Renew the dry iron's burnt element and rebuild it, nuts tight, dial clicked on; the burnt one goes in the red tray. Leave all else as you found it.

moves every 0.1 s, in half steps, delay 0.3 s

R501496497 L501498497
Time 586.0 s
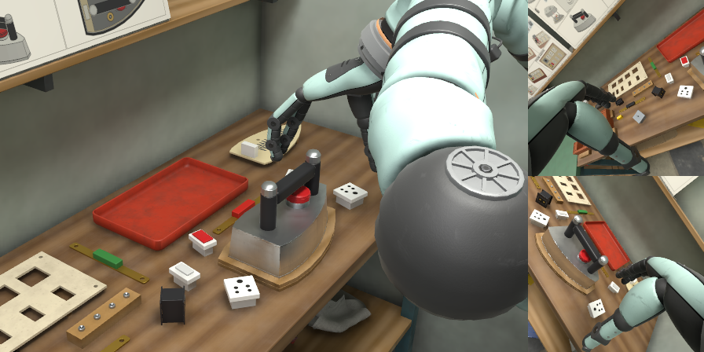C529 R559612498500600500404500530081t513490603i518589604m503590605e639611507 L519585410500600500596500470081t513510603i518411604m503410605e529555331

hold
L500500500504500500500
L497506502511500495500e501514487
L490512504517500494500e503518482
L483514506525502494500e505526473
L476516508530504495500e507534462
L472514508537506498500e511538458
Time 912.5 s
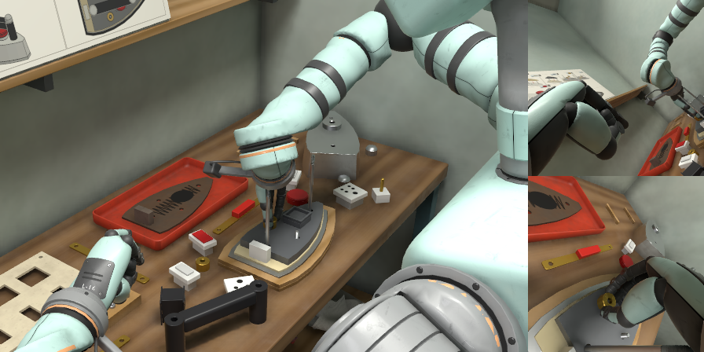C529 R507654489499600499546501589014t511525604i520552605m505551604e552580505 L467624418518553583489585449000t518463567i515461604m505463562e466610300

R501500502498612501500t505514496m500493497
R501498502500610500500
R501498502500610500500
R501498502498610501500e541572519
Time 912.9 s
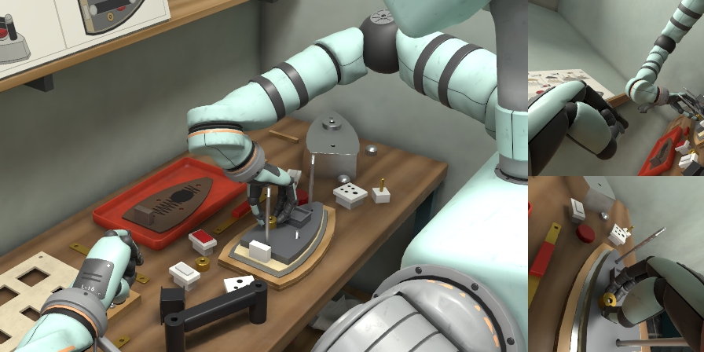C529 R507654489500600500597500525013t509526604i520552605m505552605e550590504 L467624418518553583489585449000t518463567i515461604m505463562e466610300

R502498503498610501500
R502498503498610501500
R504498502501610502500
R504498502501610502500e570596498
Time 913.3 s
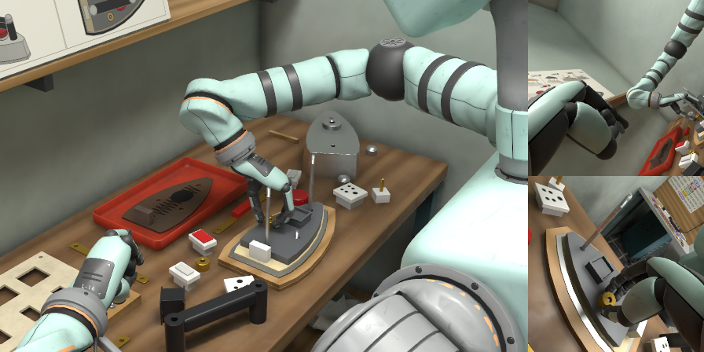C529 R507654489500600500584500446013t511527604i520553605m505552605e558604508 L467624418518553583489585449000t518463567i515461604m505463562e466610300

R503498501498610501500
R503498501498610501500
R503498501498604501500e559586470
R504498502498566501500
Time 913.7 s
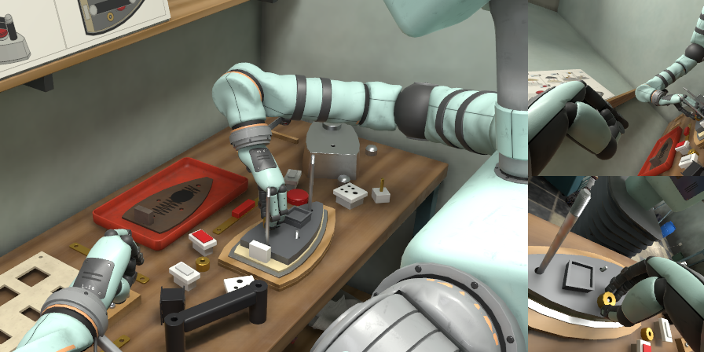C529 R507654489500600501517501401013t511526604i520553605m505552605e573624508 L467624418518553583489585449000t518463567i515461604m505463562e466610300

hold
hold
R502498499499500503500
hold
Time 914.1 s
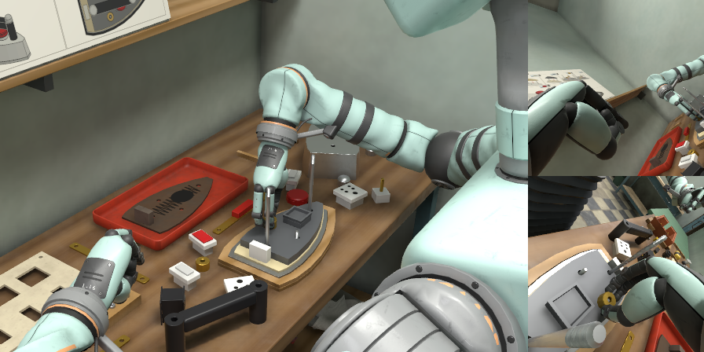C529 R507654489501600500458500409013t511527604i520553605m505552605e581635504 L467624418518553583489585449000t518463567i515461604m505463562e466610300

hold
R503496501500484500500t503510497i499494498m499494498
R502494499500462500500t501503499i500498499m500498499
R502490499502432499500t500499500i500501500m500501500
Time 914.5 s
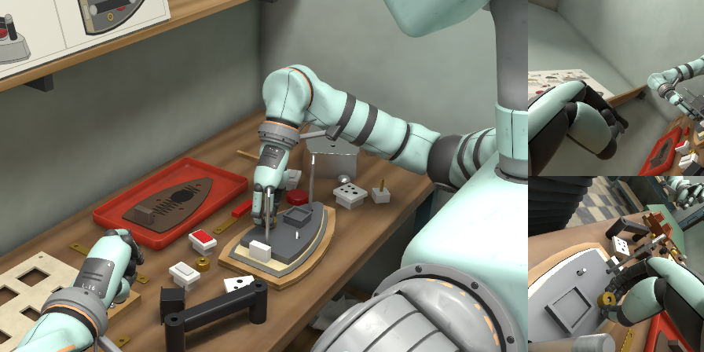C529 R507654489500600500458500409013t511527604i520553605m505552605e582636504 L467624419518553583489585449000t518463567i515461604m505463562e466610300

R502486499503404501500t499499500
R502486499500390500500t499499500i500502500m500502500
R502492499500388500500t499498500i500502500m500503500e422406504
R503496501500390500500
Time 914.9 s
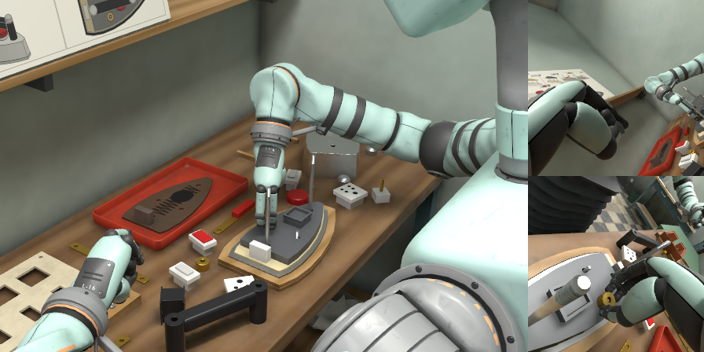C529 R507653489500600500496500400016t512525604i521555605m505552605e573623509 L467624419518553583489585449000t518463567i515461604m505463562e466610300

R502496499500388500500t500498500i500501500
R502496499501388502500t501498500m500502500
R502496499501388502500
R503496498500388500500
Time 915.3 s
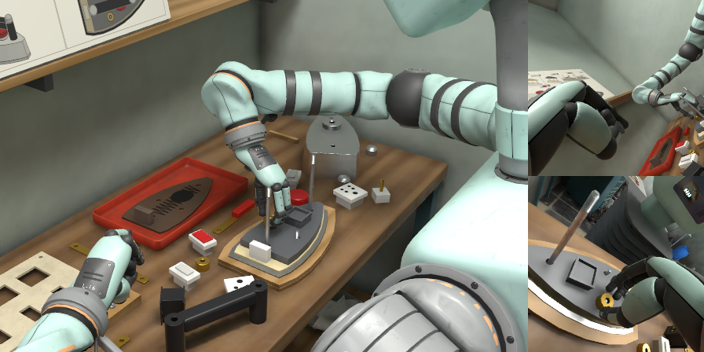C529 R507653489500600500572500430020t511523604i521557605m505555605e558603508 L467624418518553583489585449000t518463567i515461604m505463562e466610300

R503496498500388500500t501500500e471448480
R503498501500388500500t501500500
R503498501500388500500
R503498498500390500500
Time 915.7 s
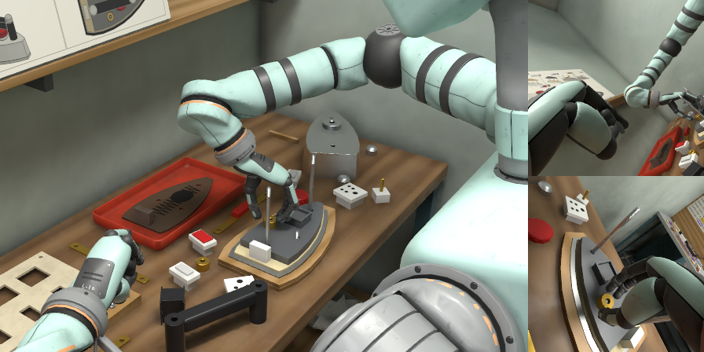C529 R507652489500600500600500508023t512522604i521556605m505557605e550588504 L467624418518553583489585449000t518463567i515461604m505463562e466610300

R503496498500390500500e519470507
R503496501501390502500
R503498501501390502500
R503498501500390500500
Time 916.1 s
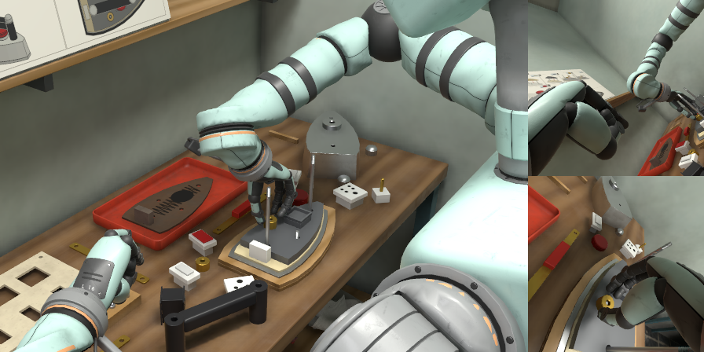C529 R507652489500600500560500580022t512522604i521556605m505557605e552579504 L467624418518553583489585449000t518463567i515461604m505463562e466610300

R503496501498390501500
R503496501498390501500
R503498501498390501500
R503498501498390501500
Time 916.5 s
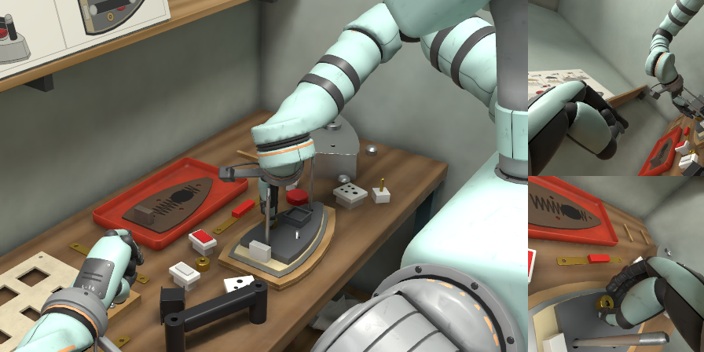C529 R507652489500600500479500598023t512522604i521556605m505557605e564574510 L467624418518553583489585449000t518463567i515461604m505463562e466610300

R503498501498390501500
R503504501498390501500
R502508503496398500500
R500504504497438502500
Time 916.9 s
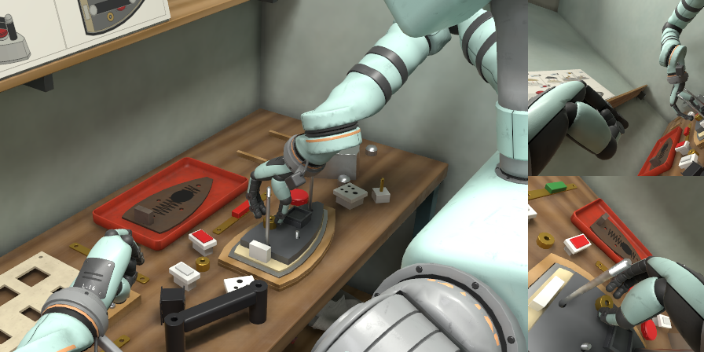C529 R507652489501600501413501548023t512522604i520556605m505557605e584574515 L467624418518553583489585449000t518463567i515461604m505463562e466610300

R498498504498480504500
hold
hold
R500496500500504500500t500502500i499498500m500498500
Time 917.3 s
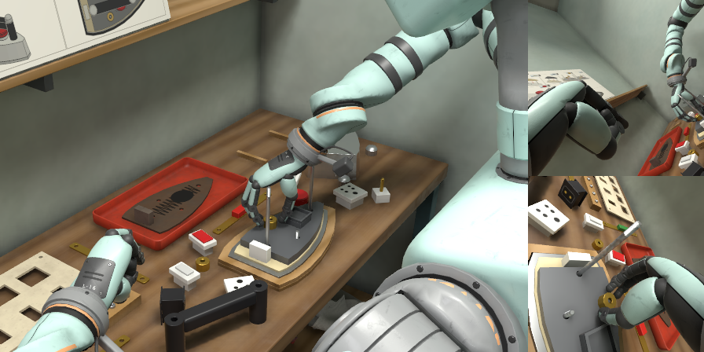C529 R507654489500600501400500491023t512522604i520556605m505557605e589572515 L467624419518553583489585449000t518463567i515461604m505463562e466610300

R500496500500506500500t500504500i499496500m500496500
R502498499498510501500t500504500i500496500m500496500
R502498499500514500500t500499500i500496500m500496500
R502498499500526500500t500502500i500499500m500499500
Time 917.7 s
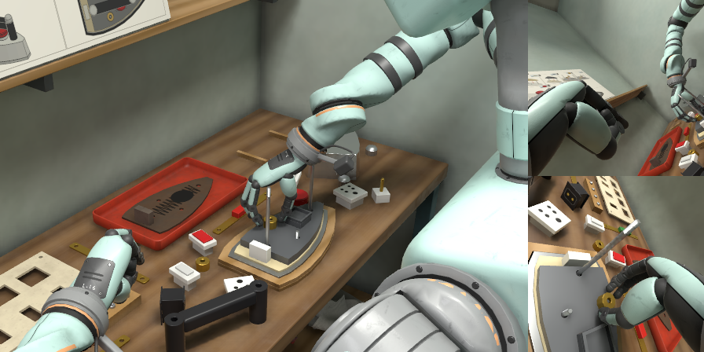C529 R507654489500600500400500492021t513522604i520556605m505556605e589572515 L467624418518553583489585449000t518463567i515461604m505463562e466610300

R502498499500544500500t501508498i499497499m500498499
R503498501500572500500t502515496i499495498m500496498
R502498499500596500500t502516495i499493498m500495498e441510497
R499496498500608500500t503516496i499492498m500494498
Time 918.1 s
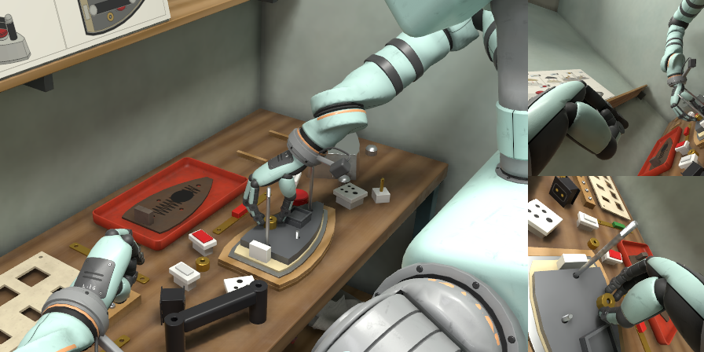C529 R507654489500600500400500508017t512523605i520553605m505553605e589575515 L467624418518553583489585449000t518463567i515461604m505463562e466610300

R499496498502610499500
R499498498502610499500t504515495
R499498498502610499500t505516495
R500498500502610499500
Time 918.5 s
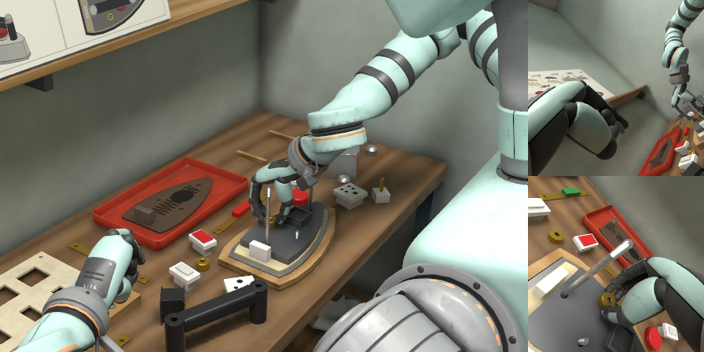C529 R507654489500600499431501572014t511525604i520552605m505551604e574576514 L468624418518553583489585449000t518463567i515461604m505463562e466610300

R500498500502610499500
R497498499501610497500
R498498501501610497500
R498498501501612497500t504516495
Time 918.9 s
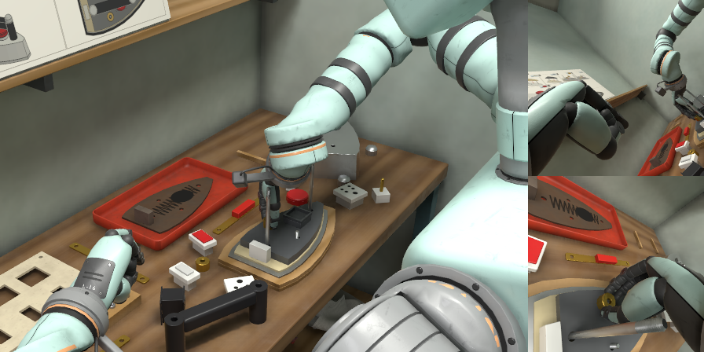C529 R507654489499600499506501600013t510525604i520551605m505551604e557578507 L467624418518553583489585449000t518463567i515461604m505463562e466610300

R500500500501612497500
R500500500500610500500e492550498
R501498502500610500500
R501498502500610500500t506514495m499492496
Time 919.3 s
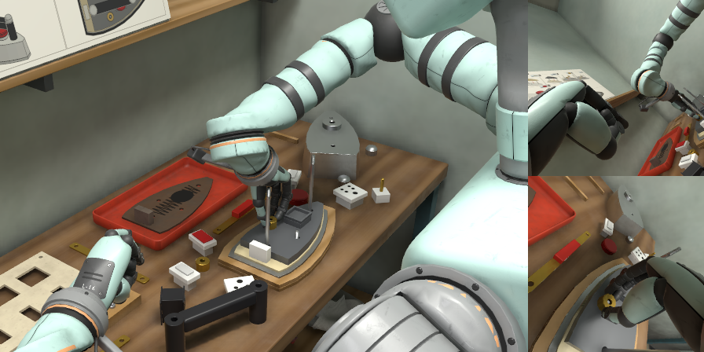C529 R507654489500600500578500562013t509526604i520551605m506552605e549584504 L467624418518553583489585449000t518463567i515461604m505463562e466610300

R501498502500610500500
R501498502499610503500e541574519
R501498502499610503500
R502498503498610501500t504513496i498491497
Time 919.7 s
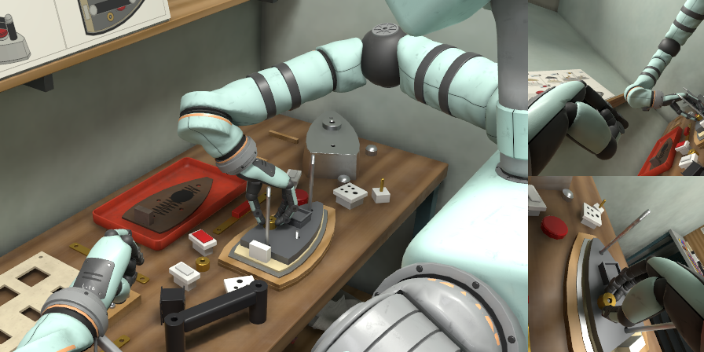C529 R507654489500600500599500484013t510527604i520552605m505552605e552596506 L467624418518553583489585449000t518463567i515461604m505463562e466610300

R504498502498610501500e563594505
R503498501498610501500
R503498501498610501500t503514496m500494498
R503498501498610501500e563596472
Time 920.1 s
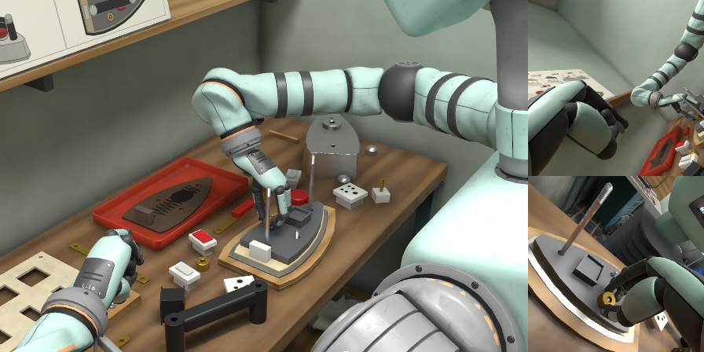C529 R507654489500600501555500417013t511527604i520553606m505552604e565615509 L467624418518553583489585449000t518463567i515461604m505463562e466610300

R503498501498604501500
R504498502498566501500
hold
hold
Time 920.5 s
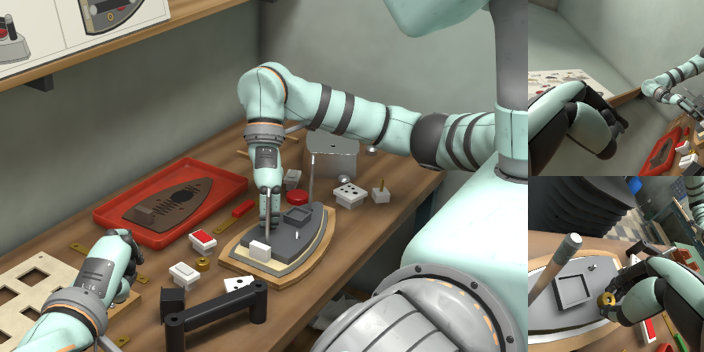C529 R507654489500600500476500403013t511526604i520553605m505551604e579635504 L467624418518553583489585449000t518463567i515461604m505463562e466610300

hold
R502496499500484500500t502508497i499494498m500496498
R502492499500464500500t501503499i500498499m500499499
R502490499501430502500t500499500i500501500m500501500
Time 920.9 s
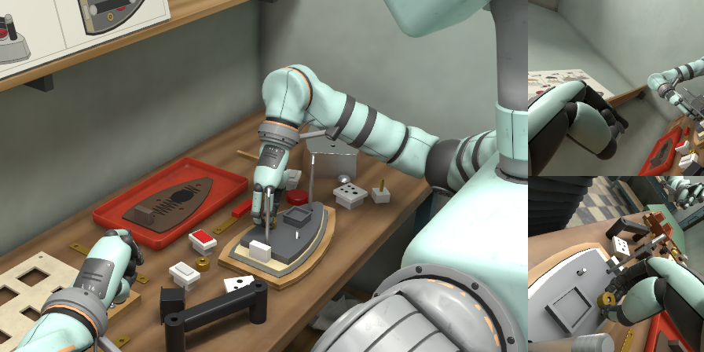C529 R507654489500600500458500409013t511527604i520553605m505552605e581637503 L467624418518553583489585449000t518463567i515461604m505463562e466610300

R502486499501398502500i500501500m500502500e438412529
R502486499500386500500t499499500i500502500m500502500e426398521
R502492499500386500500t499498500i500502500m500503500e425396509
R502494499500386500500t500497500e427398496
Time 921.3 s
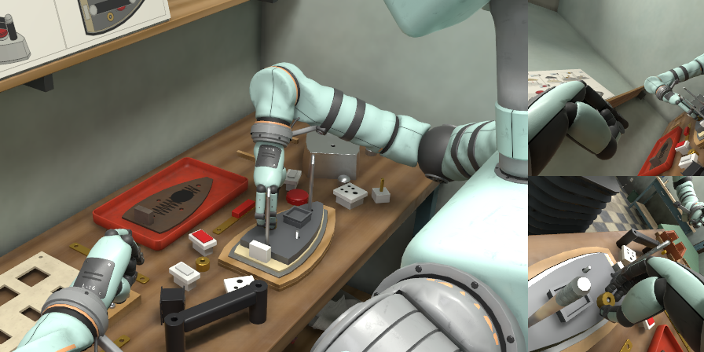C529 R507653489500600500497500400016t512525604i520555606m505553605e573625508 L467624419518553583489585449000t518463567i515461604m505463562e466610300

R503496501500384500500
R503496501501384502500t501498500m500502500
R503498498501384502500t501499500
R503498498500384500500t501499500
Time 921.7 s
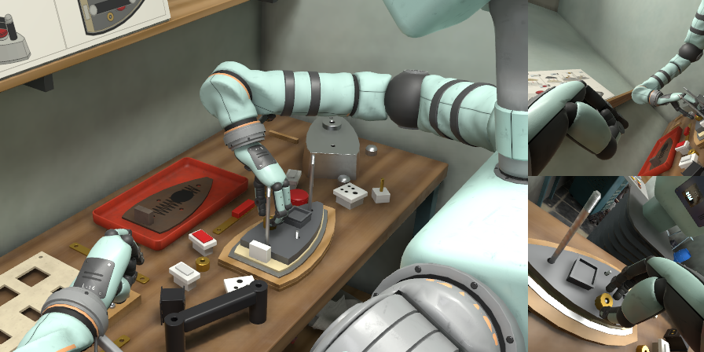C529 R507652489500600500574500433021t511523604i520557606m505556605e557603508 L467624418518553583489585449000t518463567i515461604m505463562e466610300

R502496499500384500500e474444481
R502496499500384500500
R504498500500384500500
R504498500500384500500e515466505
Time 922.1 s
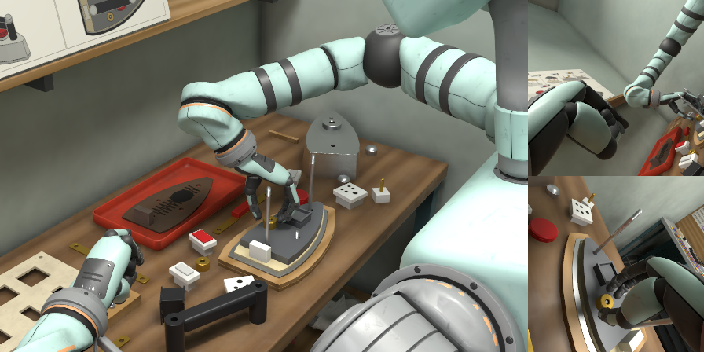C529 R507652489500600500599500514023t512522604i520557606m505557605e550587504 L467624418518553583489585449000t518463567i515461604m505463562e466610300

R503498501500386500500
R503504501501386502500
R503508498501394502500
R503506498500434500500
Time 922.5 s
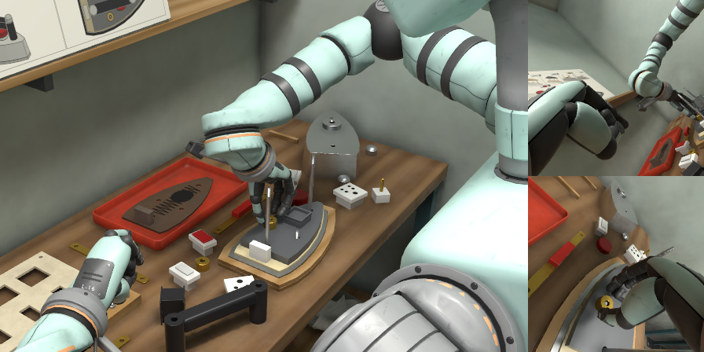C529 R507652489500600500551500586023t512521604i520557606m505557605e553578505 L467624418518553583489585449000t518463567i515461604m505463562e466610300

hold
R502498499498498501500
hold
Rt501502501i500496500m500498501
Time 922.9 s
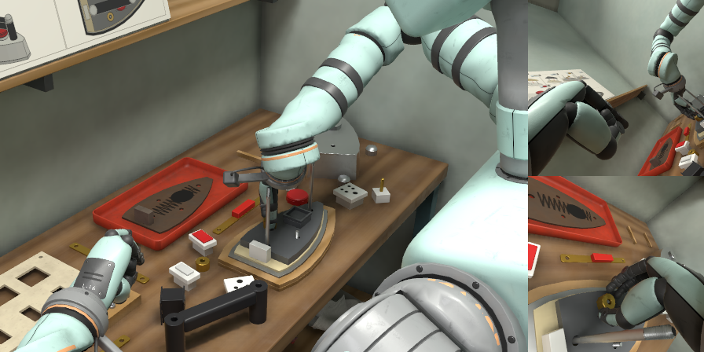C529 R507654489500600501491499600023t512521604i520557606m505557605e559576508 L467624418518553583489585449000t518463567i515461604m505463562e466610300

R503496501500504500500t501505501i500494500m500496501
R504496502500506500500t500505500
R503498501500508500500t500506500i500496500m500494500
R503498501500514500500t500506498i499497499m500498499
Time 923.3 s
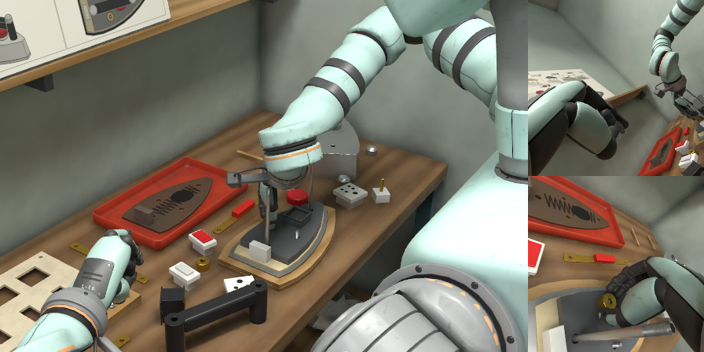C529 R507654489500600500491500600022t512522605i520555606m505557605e559576508 L467624418518553583489585449000t518463567i515461604m505463562e466610300

R503498501500528500500t501512497i499495498m500497498e486514497
R503498501500544500500t502513496i499494498m500497498
R501498502500572500500m500497498
R501498502500598500500
